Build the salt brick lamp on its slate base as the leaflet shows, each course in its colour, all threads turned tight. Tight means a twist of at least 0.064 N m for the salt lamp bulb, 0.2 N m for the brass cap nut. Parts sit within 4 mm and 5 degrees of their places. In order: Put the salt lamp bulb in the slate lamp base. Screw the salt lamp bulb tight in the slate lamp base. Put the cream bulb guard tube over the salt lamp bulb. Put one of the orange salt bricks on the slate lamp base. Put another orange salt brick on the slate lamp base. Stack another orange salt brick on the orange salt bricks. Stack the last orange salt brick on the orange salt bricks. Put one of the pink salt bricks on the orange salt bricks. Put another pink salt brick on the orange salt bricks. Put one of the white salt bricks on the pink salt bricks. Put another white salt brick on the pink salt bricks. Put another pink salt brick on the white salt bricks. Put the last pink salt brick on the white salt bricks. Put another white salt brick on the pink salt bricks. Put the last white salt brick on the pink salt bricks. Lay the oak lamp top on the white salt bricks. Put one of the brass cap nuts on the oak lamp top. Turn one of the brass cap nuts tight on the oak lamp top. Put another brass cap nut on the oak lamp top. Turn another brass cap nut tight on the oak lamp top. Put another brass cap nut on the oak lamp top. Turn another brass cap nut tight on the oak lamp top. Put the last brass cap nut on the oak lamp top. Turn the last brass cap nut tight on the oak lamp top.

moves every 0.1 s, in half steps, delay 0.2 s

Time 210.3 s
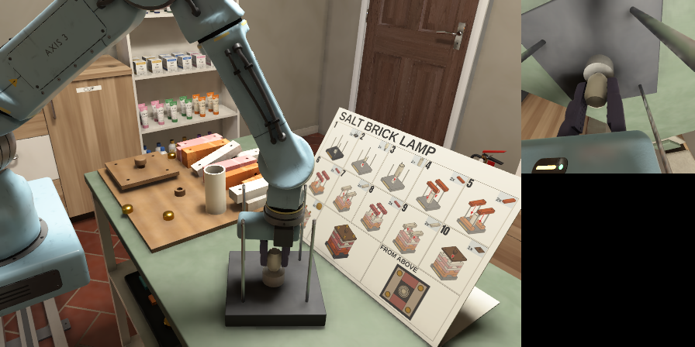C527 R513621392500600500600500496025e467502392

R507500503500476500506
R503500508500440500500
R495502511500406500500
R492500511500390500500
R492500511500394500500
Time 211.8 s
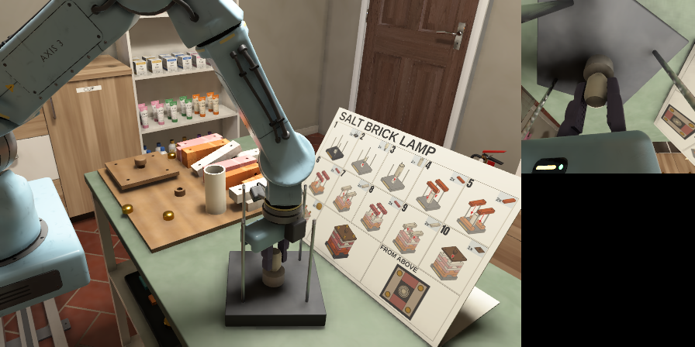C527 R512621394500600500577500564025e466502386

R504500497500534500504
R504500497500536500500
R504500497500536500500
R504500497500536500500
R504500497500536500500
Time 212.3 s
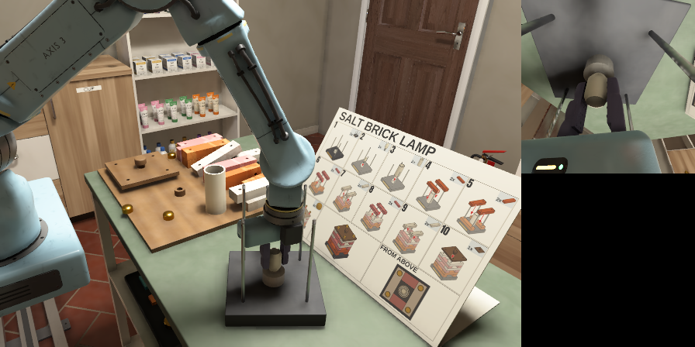C527 R513622393500600500594500535025e467502389

R506500497500536500500
R504500497500536500500
R504500497500532500500e499502506
R504500499500520500500
hold
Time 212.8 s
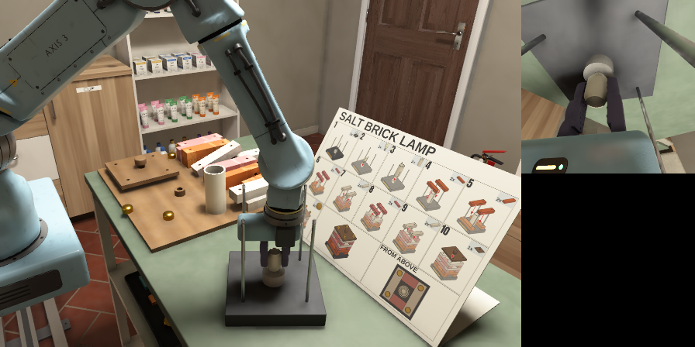C527 R513622392500600500600500502025e467502392

hold
R506500501500492500510
R507500503500476500506
R505500507500440500500
R496502513500406500500
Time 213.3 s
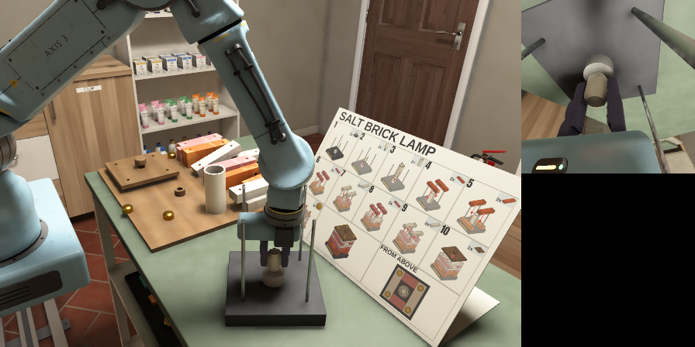C527 R513621392500600500600500501027e466503392

R493500511500390500500e501498464
R493500511500396500500e499500464
R495500507500436500500e499500478
hold
R500500500500498500500
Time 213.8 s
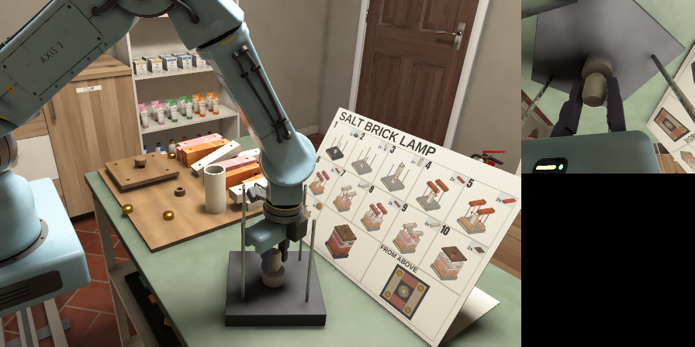C527 R512622395500600500565500576031e467503385

hold
R500500500500504500490
R502500498500516500500
R501500496500528500500
R504500497500534498500
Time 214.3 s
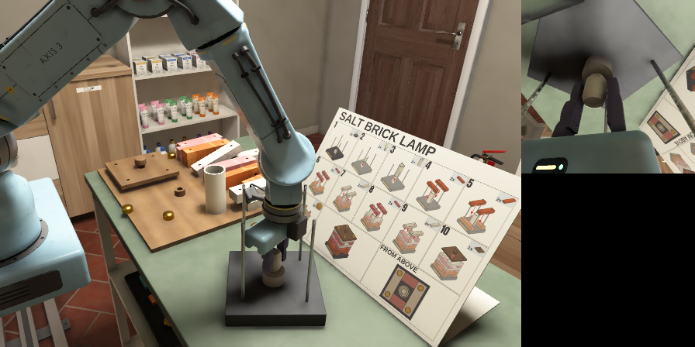C527 R512622395500600500564500577027e467503384

R504500497500536498493
R504500497500536500500
R506500497500534500500
R506500497500536500500
R506500497500536500500
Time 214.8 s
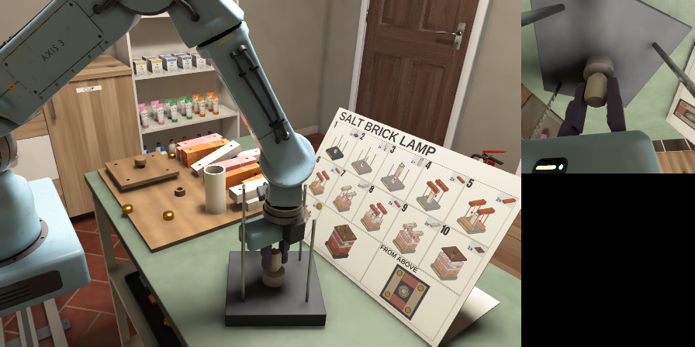C527 R512622394500600500585500553025e467502387

R506500497500534500500
R506500497500534500500
R506500497500536500500
R506500497500536500500
R506500497500536500500
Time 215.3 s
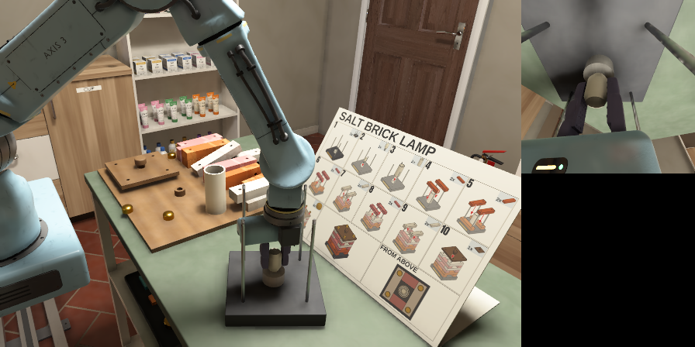C527 R513622393500600500598500522025e467503390

R506500497500532500500
R506500497500520500500
hold
hold
R506500501500492500510
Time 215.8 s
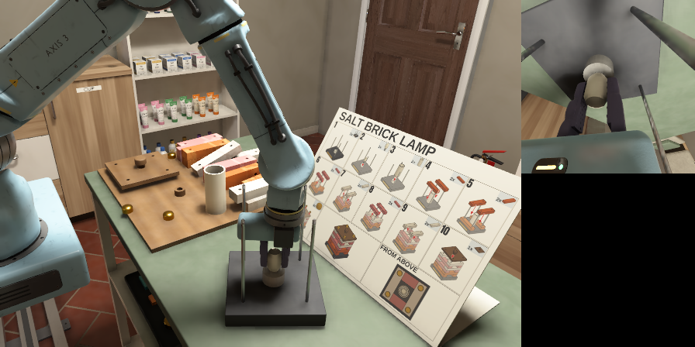C527 R513622392499600500600501496025e467503393

R507500503500476500506
R503500508500440500500
R495500511500404500500e499500466
R493500511500390500500e498500460
R493500511500396500500
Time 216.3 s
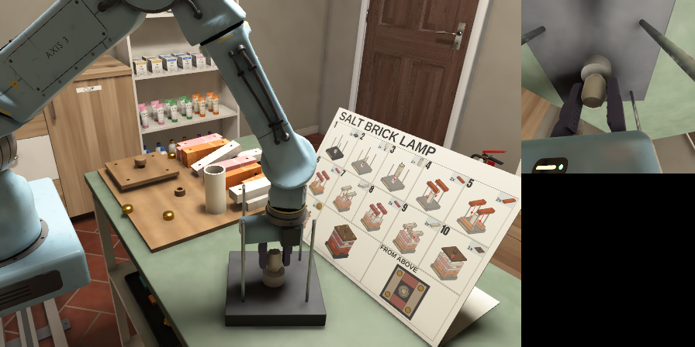C527 R513622393500600500596500529031e467503391

R495500509500434500500
hold
hold
hold
R500500498500516500490
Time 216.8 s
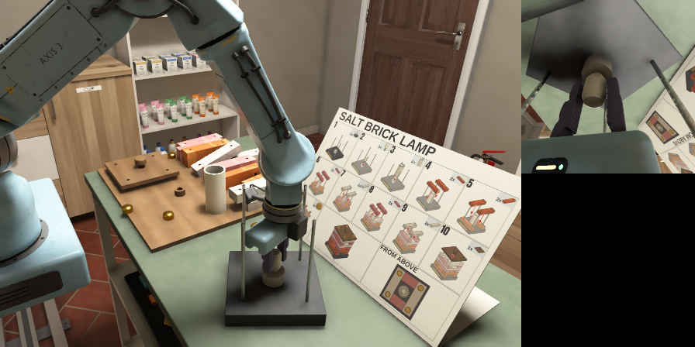C527 R512622395500600500562500579031e466503384

R499500496500530500500
R501500496500534500500
R504500497500536500500
R504500497500536500493
R504500497500534500500
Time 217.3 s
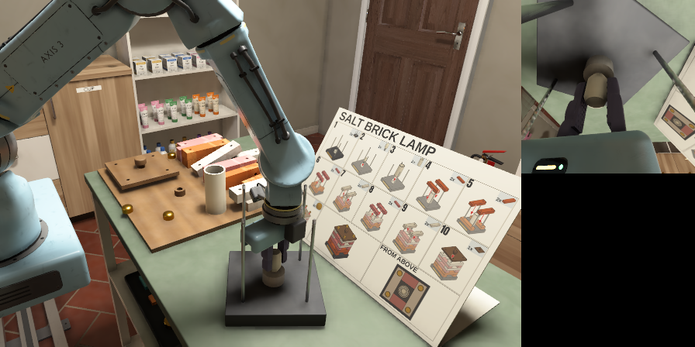C527 R512622394500600500579500561025e466503386

R504500497500534500500
R506500497500536500500
R506500497500536500500
R506500497500534500500
R506500497500534500500
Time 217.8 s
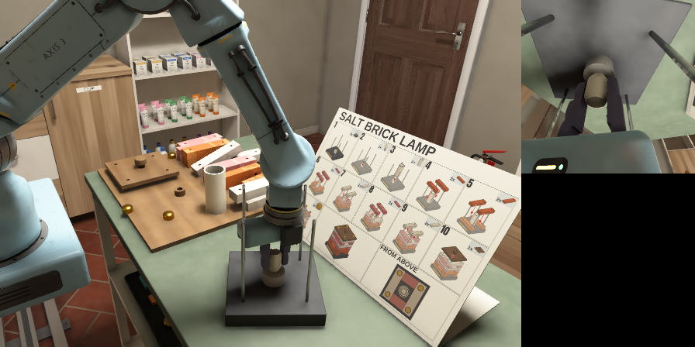C527 R513622393499600500594500535025e467503389

R505500495500536498500
R505500495500536498500
R505500495500532500500
R504500497500520500500e502500500
hold
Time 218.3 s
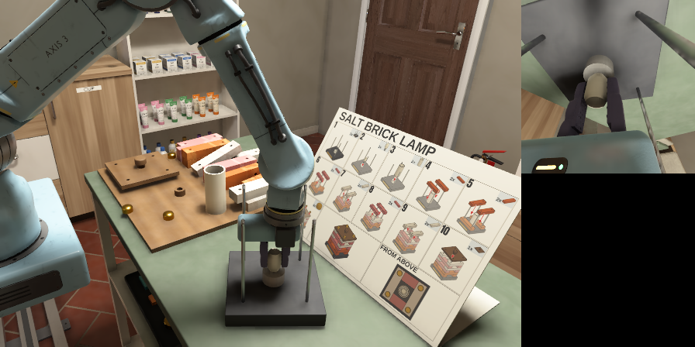C527 R513622392500600500600500502025e467503392

hold
hold
R506500501500492500510
R507500503500476500506
R505500507500438500500
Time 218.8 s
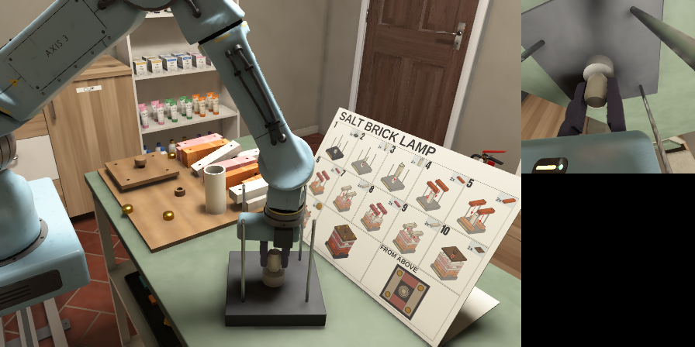C527 R513622392500600500600500497025e467503392

R495500511500404500500
R493500511500390500500
R492500511500396500500
R495500507500436500500
hold
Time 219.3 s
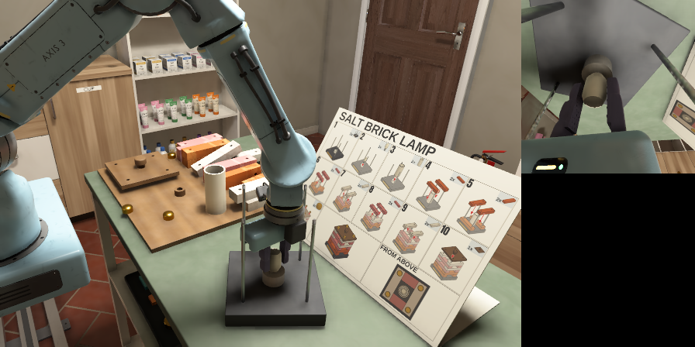C527 R512622394500600500569500572031e467503386

R500500500500498500500
hold
R500500500500504500490
R500500498500516500500
R502500498500528500500e500500500
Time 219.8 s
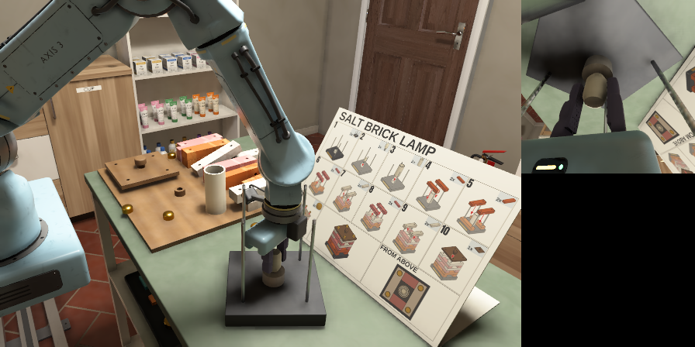C527 R512622395500600500562500578030e467503385

R504500497500534500500
R504500497500534500493
R504500499500526500500
R502500500500518500500
R502500500500512500500
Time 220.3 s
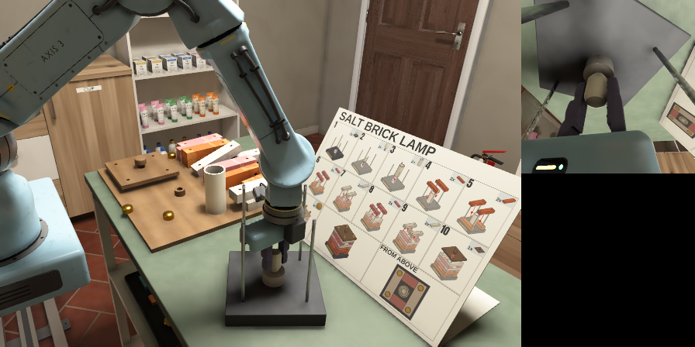C527 R512622394500600500580500560025e467503386

R502500500500512500500
R502500500500512500500
R504500499500512500500
R504500499500522500500
R504500497500530500500
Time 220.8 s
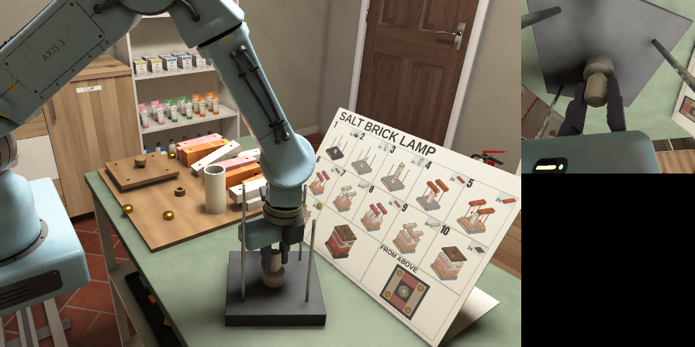C527 R512622393500600500587500550025e467503387

R504500497500534500500
R504500497500536500500
R504500497500536500500
R504500497500534500500
R504500497500536500500
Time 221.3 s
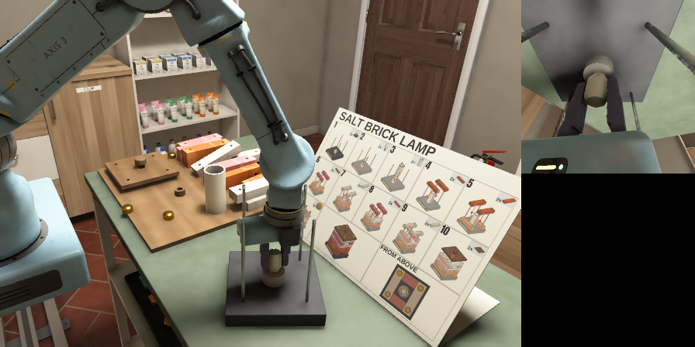C527 R513622392500600500598500522025e467503390

R504500497500534500500
R504500497500520500500
hold
hold
R506500501500492500510
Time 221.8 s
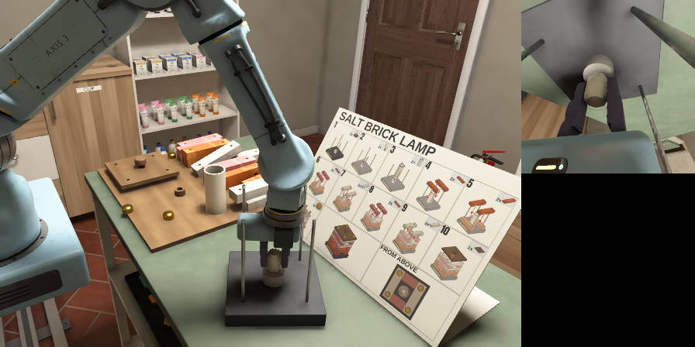C527 R513622392500600500600500497025e467503392

R507500503500476500506
R501500508500440500500
R496500513500406500500e499500468
R494500513500390500500
R493500509500394500500
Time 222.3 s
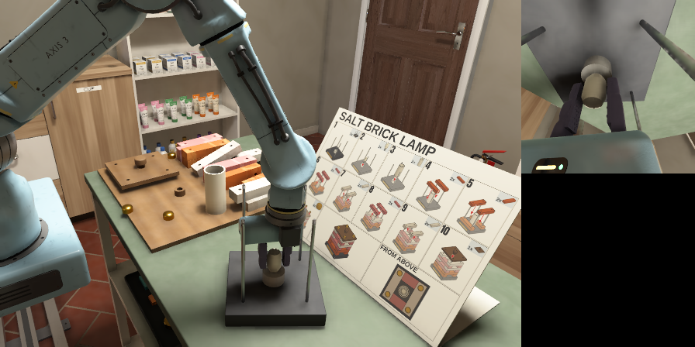C527 R513622393500600500596500529031e467503391

R495500507500436500500
R498500502500480500500
R500500502500498500500
R500500500
R500500500500504500490
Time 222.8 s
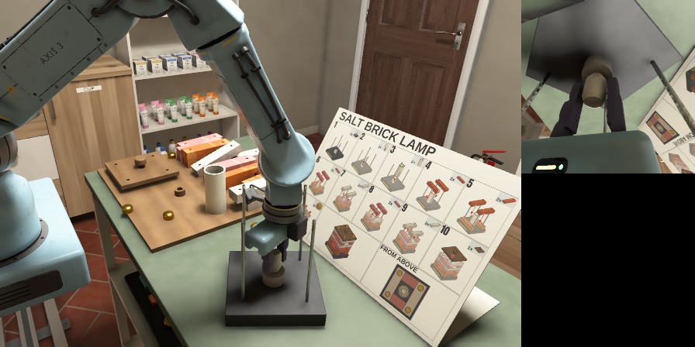C527 R512622395500600500562500579031e467503384

R500500498500516500500
R501500496500528500500
R504500497500534500500
R504500499500536500493
R504500499500536500500
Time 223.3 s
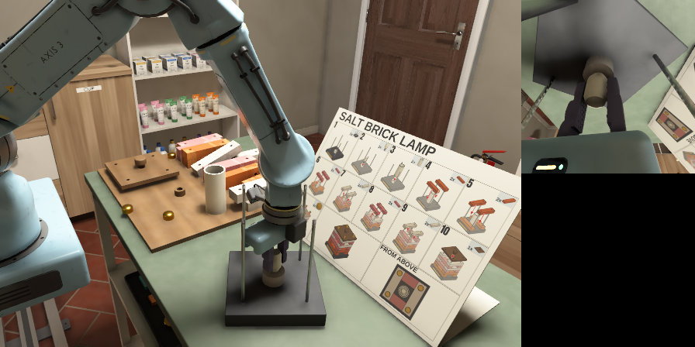C527 R512622394500600500572500569025e467503385

R504500499500534500500
R504500499500526500500
R500500500500500500500
hold
hold
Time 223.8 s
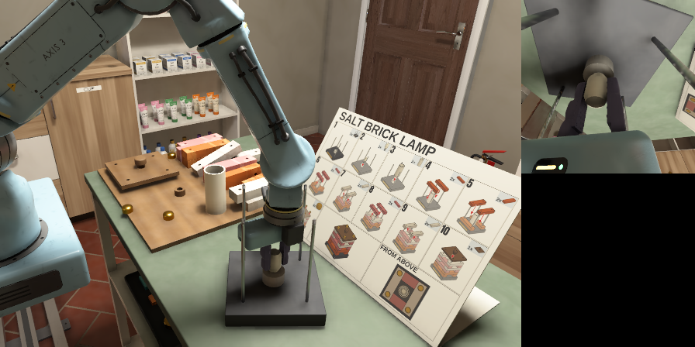C527 R512622393500600500588500547025e467503388

hold
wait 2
R502500502500506500500
R502500502500512500500
hold
R502500502500504500500
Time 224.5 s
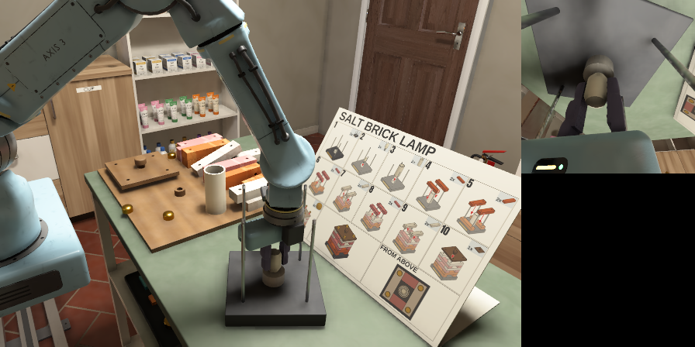C527 R512622393500600500588500548025e467503388

hold
hold
R502498502500508500500
R502498502500512500500
R502498502500510500500
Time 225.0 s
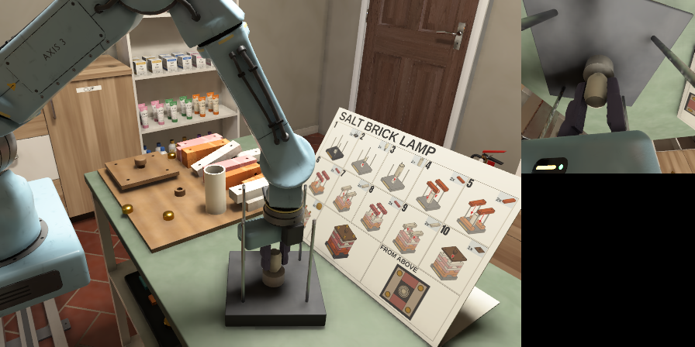C527 R512622393500600500589500545025e467503388

hold
hold
R503498504500500500510
R505498503500500500509
hold
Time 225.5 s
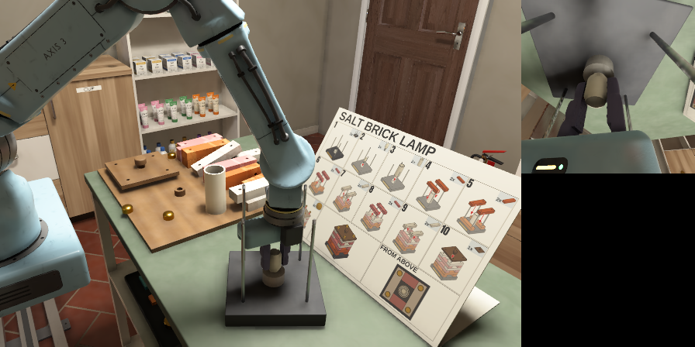C527 R512622393500600500592500540025e467503389

hold
hold
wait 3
R500486500
R500468500
R502446502
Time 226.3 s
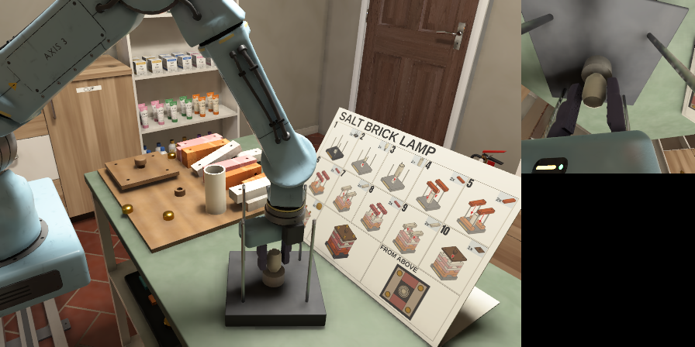C527 R513622394500600500592500540034e467503389

R502432502
R502422502
R500420500
R500420500
R500428500
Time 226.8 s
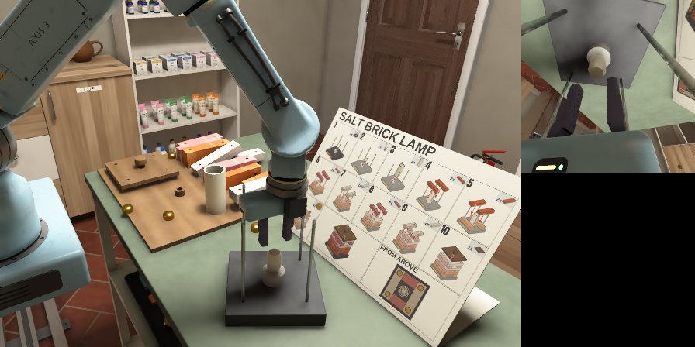C527 R513606394500600500592500540034e459494389

R502444500
R500462500
R500480500
hold
hold
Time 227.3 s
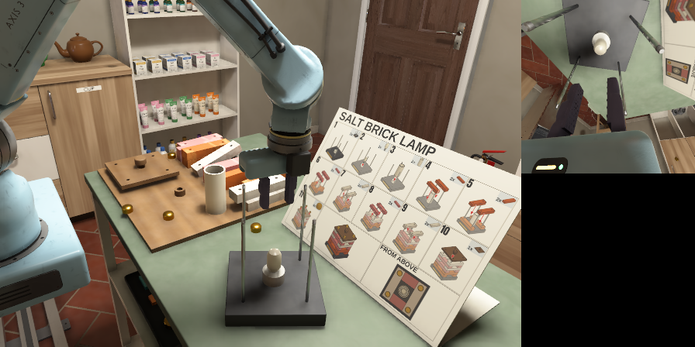C527 R513589394500600500592500540034e450486390

hold
R492494517500506500527e492494503
R483490535500514500500e484488512
R472486557500522500500
R464488572500528500500
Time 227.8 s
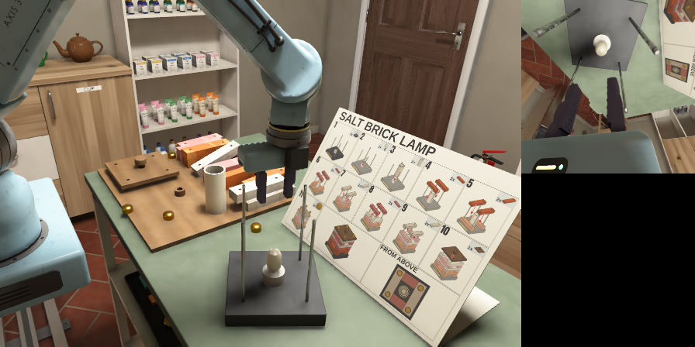C527 R512587396500600500593500537041e449485390

R457490581500530500500
R454496585500532500500
R456504587500534500500
R456512587500532500500
R456522585500532500500
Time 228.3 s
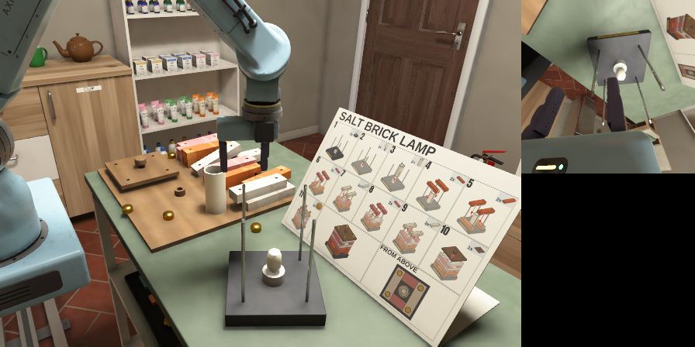C527 R501585417500600500600500510061e441481401

R455528583500534500500
R459536581500534500500
R459542579500532500500
R462548574500532500500e503520552
R467548565500530500500e505524550
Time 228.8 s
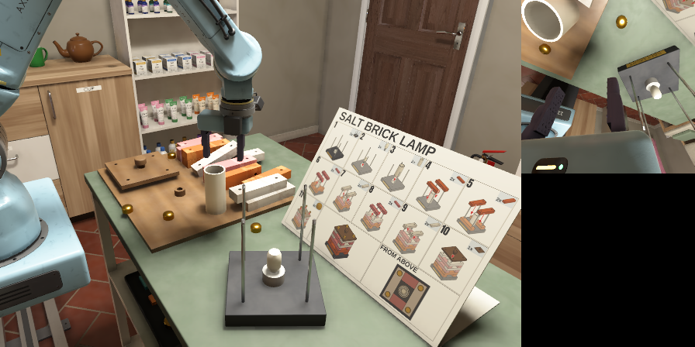C527 R489593441500600500598500478061e437482416

R475540548500522500500
R480530533500516500500
R490516518
hold
R500500500502500500500
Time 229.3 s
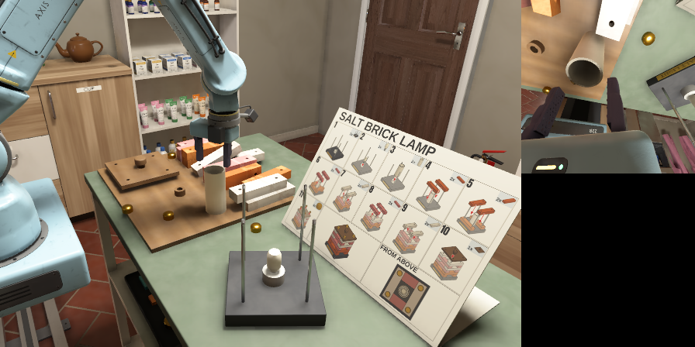C527 R482603455500600499590500457061e438487429

hold
hold
R502512502
R502528502
R503538504
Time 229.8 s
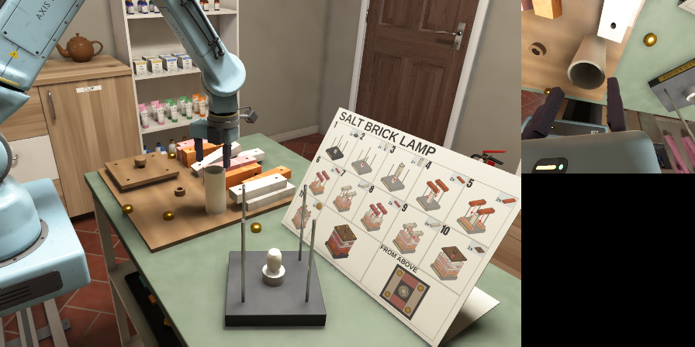C527 R482604455500600500590500457061e438488430

R500540502
R500532502
R500524500
hold
hold
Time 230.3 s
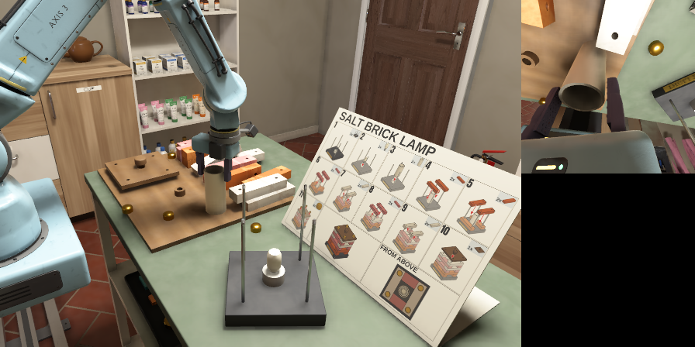C527 R482613456500600500590500457061e443493433

R500500500
hold
R500500500500500500485
R498500500
R494500503
R494500503
R496500503500500500493
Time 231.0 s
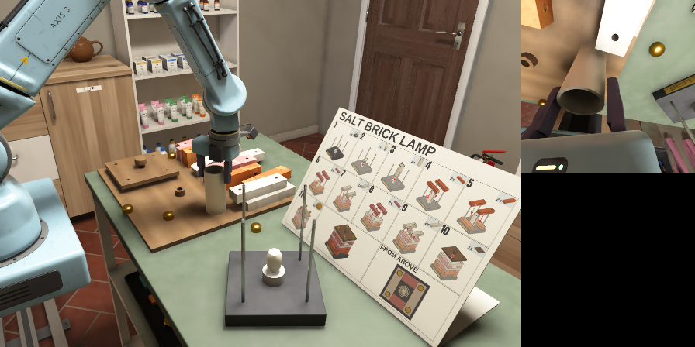C527 R482614455500600500590500457054e443494434

hold
hold
hold
R498490500
R500476500
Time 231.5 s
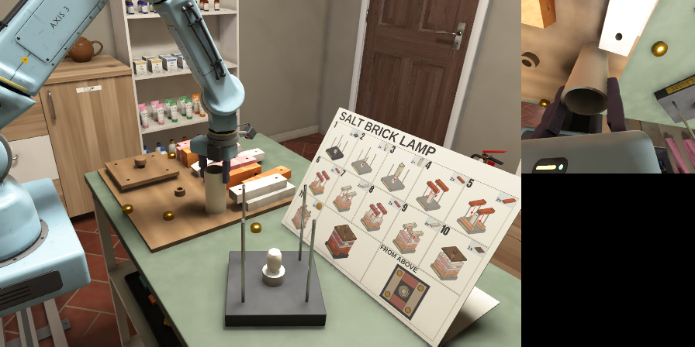C527 R481614456500600500590500457049e443494434

R501458496500496500500
R505444491500490500500
R509430480500484500500
R516420471500476502500
R521416463500470502500
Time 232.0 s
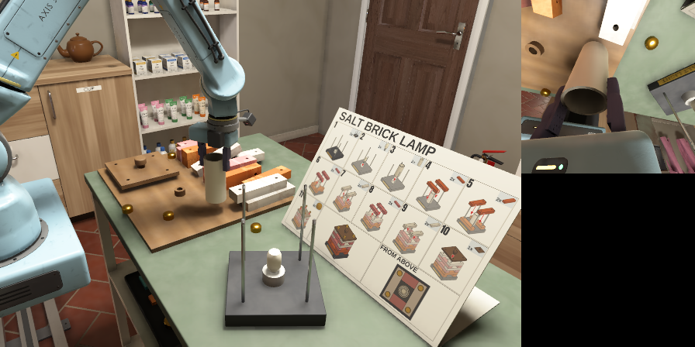C527 R482604455500600500593500462049e439489431

R526416456500468500500
R531420447500468500500e481470440
R532426443498468500500e488476443
R537432436498466500500
R539440432500468500500
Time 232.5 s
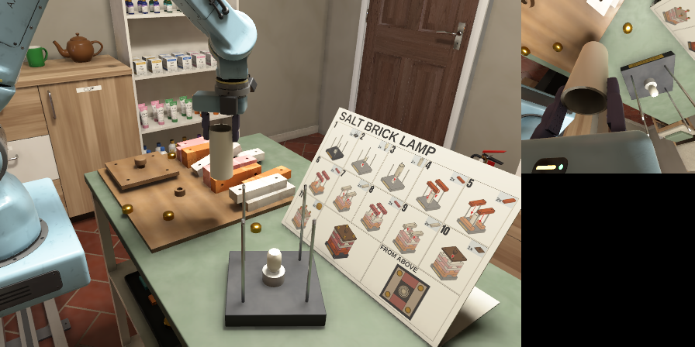C527 R489581442500600500600500490049e432479416

R542450427500468500500
R544456423500468500500
R545466419500468500500
R547478417500466500500
R549498416500466500500
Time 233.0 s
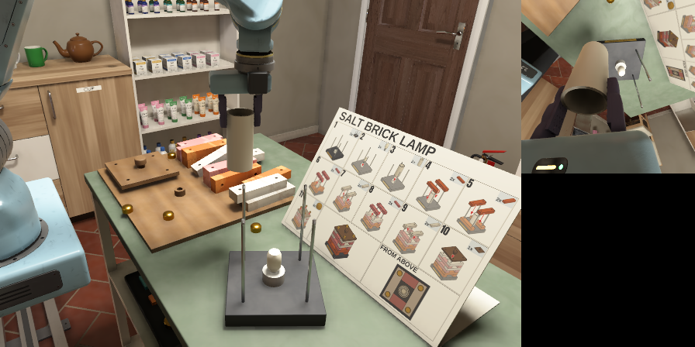C527 R501565420500600500597500525049e431475401

R545516421500468498500
R539540432500468498500
R531560445500466500500
R523578462500468500500
R513580478500472500500
